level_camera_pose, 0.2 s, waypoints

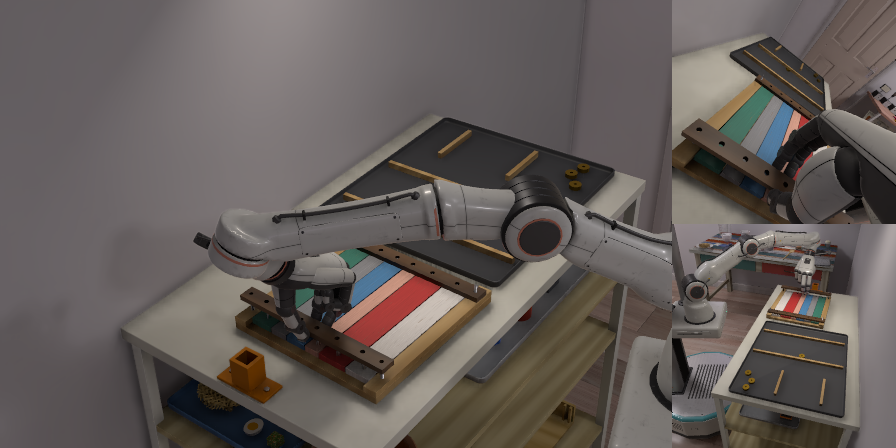R -84 1063 1304, 4 100 4, 66 -5 75, 25, tips 21 44 176, 34 90 178, 9 91 177, -15 61 80, -31 60 72. Base. Camera 1132, -2 55 83, 100 4 0
R479766576504600504566495575025t500500500i500500500m500500500r500500500l500500500 B500500500

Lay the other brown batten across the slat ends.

R479767576503600504566495575011t501512497i499495499m500495498l501500500 B500501500
